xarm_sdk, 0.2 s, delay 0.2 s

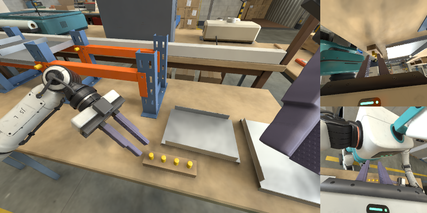R 192 -147 263, -43 56 -71, 36 82 44, 32. L 325 23 61, -45 -67 -59, 83 -57 1, 26. Base. Head -7 43. Camera 152 -10 370, 72 -9 -68, -12 -99 0
right.set_servo_cartesian([191.8, -147.0, 262.8, 148.2, -33.7, 175.5])
right.set_gripper_position(210)
left.set_servo_cartesian([324.9, 23.5, 61.3, 179.4, 53.6, 55.1])
left.set_gripper_position(171)
base.move(0.0, 0.0, 0.0)
head.move(-7.1, 43.1)

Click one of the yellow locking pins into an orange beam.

right.set_servo_cartesian([192.0, -147.1, 262.5, 148.3, -33.8, 175.5])
left.set_servo_cartesian([320.0, 16.0, 56.4, 179.4, 53.6, 55.1])
